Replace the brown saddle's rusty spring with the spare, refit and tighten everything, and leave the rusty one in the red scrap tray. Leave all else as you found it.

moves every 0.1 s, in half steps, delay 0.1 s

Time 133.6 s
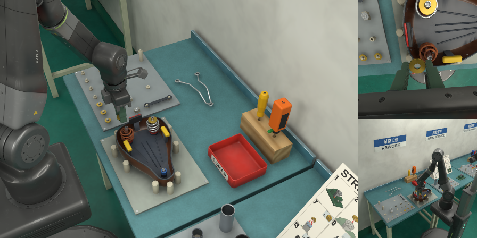C546 R455718468500600500547500412029e424576443

R440514586
R444532579
R457556561
R474574540
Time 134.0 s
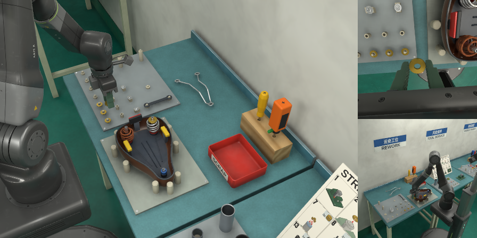C546 R442721486500600499547499412029e417580454

R487566518
R495544504
R499520497
hold
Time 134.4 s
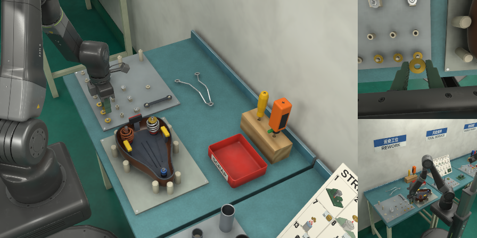C546 R439734492500600500547500412029e417589468

hold
hold
hold
R498518496
R494538494
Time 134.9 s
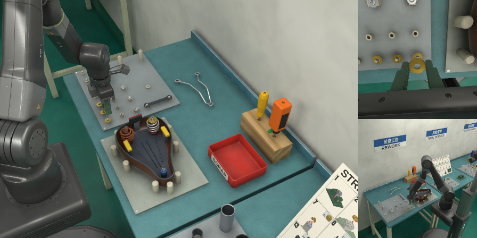C546 R438737491500600500547500412029e418590470

R493546496
R495542497
R498532496
R499522497
